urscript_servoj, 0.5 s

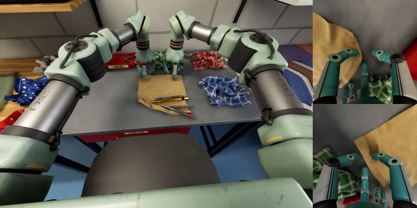R joints 95 18 -93 60 -121 108 70, 636 -142 801, 3 0 -100, -45 89 -1, 39, tips 0 -28 147, 24 14 147, -24 14 147. L joints 94 -3 -93 37 -121 109 61, 647 9 800, 3 -1 -100, 56 83 1, 40, tips 0 28 147, 24 -14 147, -24 -14 147. Torso joints 178. Base. Head -5 51. Camera 103 -7 1207, 62 -5 -79, -8 -100 0
servoj([1.6621, 0.3214, -1.6303, 1.0488, -2.1097, 1.8916, 1.2227]) # right
rq_move(185) # right
set_thumb([0.000, -0.028, 0.147]) # right
set_index([0.024, 0.014, 0.147]) # right
set_middle([-0.024, 0.014, 0.147]) # right
servoj([1.6468, -0.0543, -1.6183, 0.6456, -2.1170, 1.9107, 1.0603]) # left
rq_move(184) # left
set_thumb([0.000, 0.028, 0.147]) # left
set_index([0.024, -0.014, 0.147]) # left
set_middle([-0.024, -0.014, 0.147]) # left
set_torso([0.178])
set_base([0.000, 0.000, 0.0000])
set_head([-0.0817, 0.8969])

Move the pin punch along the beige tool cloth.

servoj([1.7219, 0.3351, -1.6524, 1.0663, -2.0739, 1.9582, 1.1252]) # right
servoj([1.7011, -0.0273, -1.6333, 0.6962, -2.0917, 1.9819, 0.9810]) # left
rq_move(183) # left
